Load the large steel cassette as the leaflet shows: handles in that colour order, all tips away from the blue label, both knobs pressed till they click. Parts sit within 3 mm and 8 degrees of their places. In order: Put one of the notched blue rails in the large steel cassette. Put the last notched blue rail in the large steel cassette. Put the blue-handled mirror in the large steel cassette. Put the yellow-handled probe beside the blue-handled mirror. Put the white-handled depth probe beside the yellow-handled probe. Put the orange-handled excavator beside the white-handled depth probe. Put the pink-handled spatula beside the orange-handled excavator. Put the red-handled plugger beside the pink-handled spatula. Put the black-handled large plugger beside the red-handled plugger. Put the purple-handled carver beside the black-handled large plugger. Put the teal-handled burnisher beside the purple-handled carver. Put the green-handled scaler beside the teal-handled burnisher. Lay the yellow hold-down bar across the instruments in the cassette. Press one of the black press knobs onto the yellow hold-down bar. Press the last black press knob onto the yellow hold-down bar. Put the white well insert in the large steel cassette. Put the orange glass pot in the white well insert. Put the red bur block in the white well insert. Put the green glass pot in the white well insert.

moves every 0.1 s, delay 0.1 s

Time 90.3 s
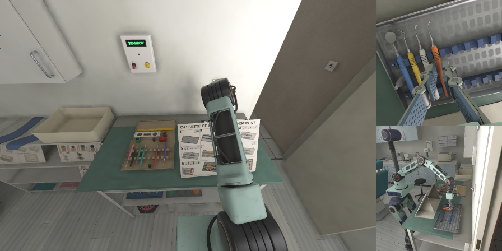C544 R550655414500600501600500505013e521550337

R461480489499487499500
R450486485500479499503
R444491483500472500500e474480481
R445494483499469500500e477485483
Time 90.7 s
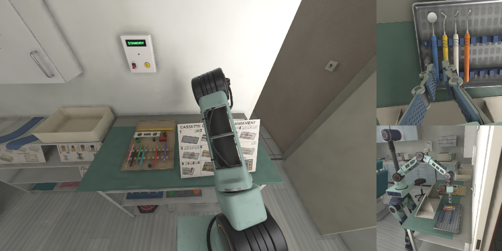C544 R530648408500600502594499533016e512540330

R447497484499468500500e481488485
R450498485499467500500
R454499485499468500500
R455499486499468500500
